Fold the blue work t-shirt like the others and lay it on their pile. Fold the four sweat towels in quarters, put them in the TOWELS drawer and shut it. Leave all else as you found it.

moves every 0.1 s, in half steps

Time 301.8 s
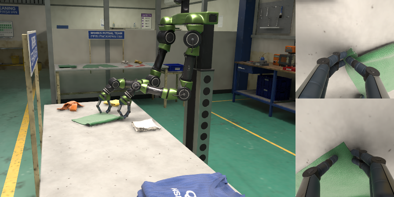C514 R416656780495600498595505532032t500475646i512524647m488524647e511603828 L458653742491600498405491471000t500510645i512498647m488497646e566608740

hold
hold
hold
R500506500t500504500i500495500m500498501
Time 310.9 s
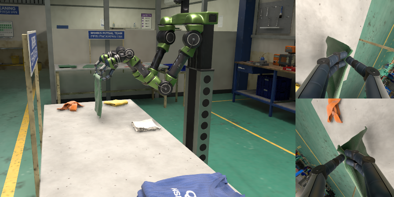C514 R406580776450585482586550497000t500492646i512507648m488509645e504599820 L425580720450585483424448461000t500510645i512498647m488497646e532598738

R483512494504496501500 L486512492
R498526499502498499500 L501524498501502498500
R511536505501498496500 L514538504501500496500
R524548510502500494500 L525546508502500494500
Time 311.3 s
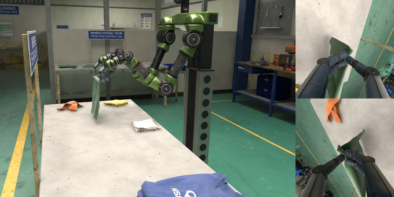C514 R405584776451586483587549499000t500492646i512507648m488509645e504599821 L424585720452586484423449462000t500510645i512498647m488497646e533598738

R534550513502500494500 L532550510502500494500
R540550514503500495500 L540550512502500494500
R544550515503500495500 L544550514502500494500
R545548516503500495500 L547548516502500494500
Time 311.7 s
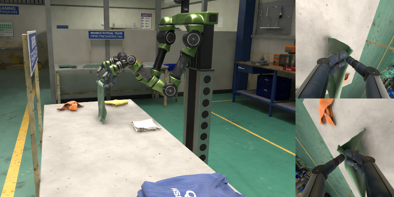C514 R412593778454587484589546500000t500492646i512507648m488509645e511602825 L431594722455588484421452462000t500510645i512498647m488497646e541601739

R549546517502500494500 L551546517502500494500
R551544519502500494500 L553546518502500494500
R555546520502500492500 L555544518502500494500
R555544520 L555544518503500495500
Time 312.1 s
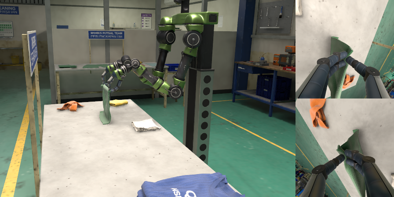C514 R421601781458589485590543500000t500492645i512507648m488509645e519605830 L440602725457589485419455461000t500510645i512498647m488497646e550605739

R555544518502500494500 L555544518504500493500
R555544518502500494500 L555544518
R553546518504500493500 L553544518502500492500
R553546520504500493500 L553546518502500494500
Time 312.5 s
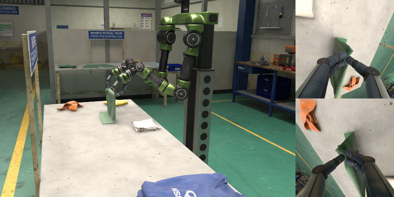C514 R430609784461591486592540501000t500492645i512507648m488509645e528607836 L449610728461591487418459461000t500510645i512498647m488497646e560607740

R551546519504500493500 L551546517502500492500
R549546519502500494500 L551546517502500492500
R549546517502500494500 L549546517502500492500
R549546517502500492500 L550546515502500494500
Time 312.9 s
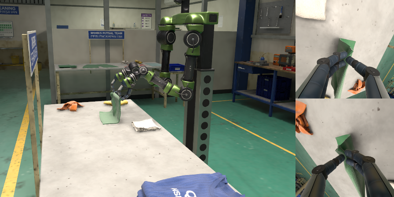C514 R438618787464592487593536501000t500492645i512507648m488510645e536608842 L457618731465593488416463460000t500510645i512498647m488497646e569608740

R551546517502500492500 L550546515503500495500
R551548517504500493500 L551546517504500493500
R551548517503500495500 L551546517502500492500
R549546519502500494500 L551546517502500492500
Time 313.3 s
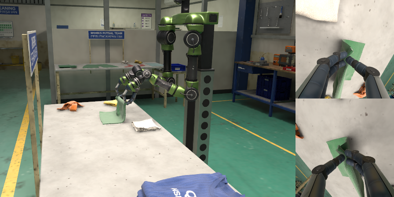C514 R447626790468594489595533502000t500492645i512507648m488510645e543608847 L466626734468594489415467460000t500510645i512498647m488497646e578608739

R549546519502500492500 L551546517502500494500
R551546519502500492500 L551546517502500494500
R551546517504500493500 L551546517502500492500
R551546517504500493500i500475487 L552546516502500492500
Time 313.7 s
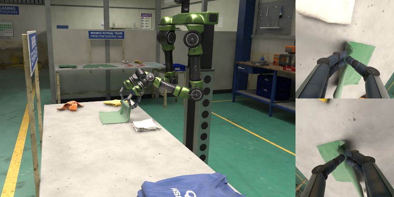C514 R455634793472595490596529502000t500492645i512508648m488510645e550607854 L475634737472596490413471459000t500510645i512498647m488497646e587608737

R551546517502500492500 L551546517504500491500
R551546519503500490500 L551544517504500491500
R551544519503500490500 L551544517504500491500
R549542517504500491500 L549544517502500492500
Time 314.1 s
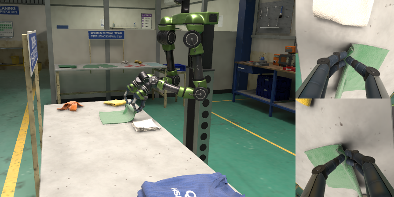C514 R464642796477597491597523503000t500492645i512508648m488510645e555605859 L483642740477597493412476459000t500510645i512498647m488497646e594606735

R549542517504500493500 L548542515502500492500
R545538516502500492500 L546538514502500492500
R544536515502500492500 L544536514502500492500
R540532514502500492500 L542532513502500492500
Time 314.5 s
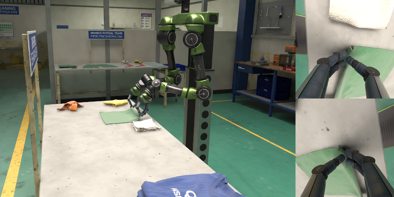C514 R472649798481598493598519503000t500492645i512508648m488510645e559603865 L491649743481598493411480459000t500510644i512498647m488497646e600605733

R538530514504500493500 L538530514504500493500
R534526513504500493500 L536526511504500493500
R532524512502500492500 L532522510504500493500
R529520509502500492500 L529520509502500492500
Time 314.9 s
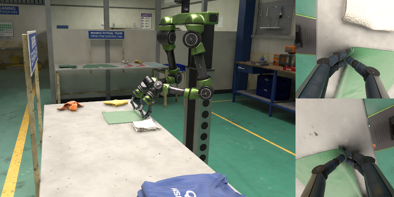C514 R478653800486599495599515503000t500492645i512508648m488510645e560602868 L497654745486599496410485458000t500510644i512498647m488497646e603604731

R527518509502500492500 L527518509502500492500
R523514508 L523516508502500494500
R519512507502500494500 L519512505502500494500
R513508505 L514508504
